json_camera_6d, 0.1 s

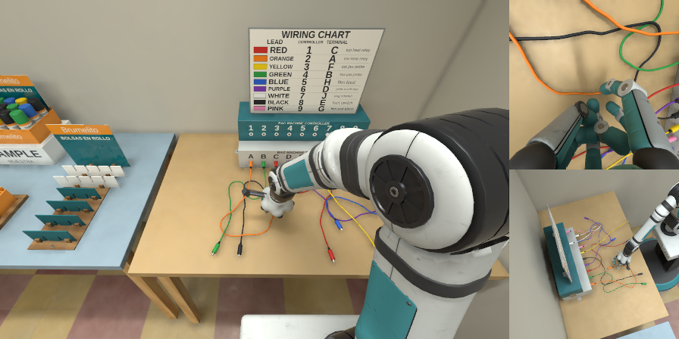R 64 139 814, -5 45 89, 89 -38 25, 27, tips 0 24 107, 27 -9 147, 17 23 147, 5 -10 126, 23 9 79. Base. Head 0 45. Camera 1557, 0 -71 -71
{"arm": {"position": [0.064, 0.139, 0.814], "rotation": [-0.449, -0.806, 0.385, 0.892, -0.378, 0.247], "gripper": 0.027, "thumb": [0.000, 0.024, 0.107], "index": [0.027, -0.009, 0.147], "middle": [0.017, 0.023, 0.147], "ring": [0.005, -0.010, 0.126], "little": [0.023, 0.009, 0.079]}, "base": [0.000, 0.000, 0.000], "head": [0.001, 0.785]}

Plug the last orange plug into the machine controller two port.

{"arm": {"position": [0.067, 0.129, 0.823], "rotation": [-0.427, -0.822, 0.378, 0.903, -0.367, 0.223], "gripper": 0.035, "thumb": [0.000, 0.028, 0.100], "index": [0.027, -0.009, 0.148], "middle": [0.017, 0.023, 0.147], "ring": [0.011, -0.016, 0.114], "little": [0.020, 0.007, 0.092]}, "base": [0.000, 0.000, 0.000], "head": [0.001, 0.785]}
